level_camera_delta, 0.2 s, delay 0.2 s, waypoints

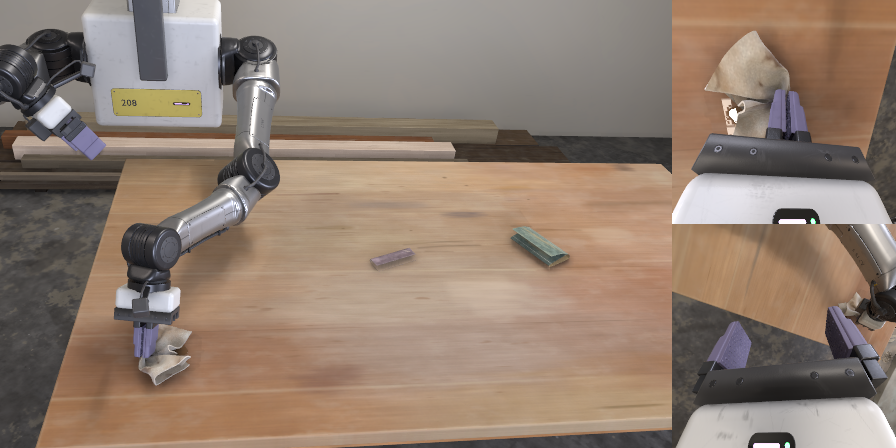R -421 576 1061, 58 80 14, 56 -27 -78, 94. L -263 802 776, -3 88 -47, -100 0 6, 3. Camera 1584, 4 56 83, 100 -8 0

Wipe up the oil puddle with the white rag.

R500500501 L497504524501500501497
